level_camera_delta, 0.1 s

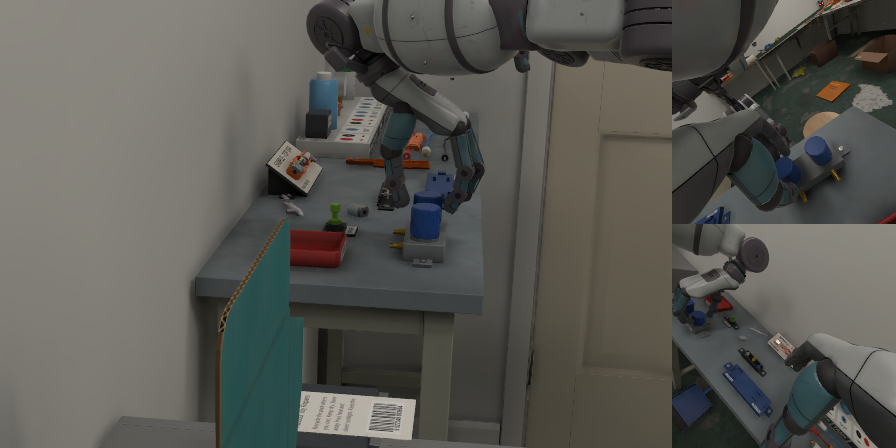R 231 218 1767, 0 100 0, -98 0 -18, 119, tips 21 -14 152, 30 130 154, 6 130 155. L 131 354 1434, 1 100 0, -99 1 16, 45, tips 22 -25 153, 34 -90 154, 9 -91 154. Base. Camera 418, 1 27 96, 100 -3 0

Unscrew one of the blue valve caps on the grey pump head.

R500500500t500500500i500500500 L500499500500500500491t500495500i500505500m500505500 B500500500
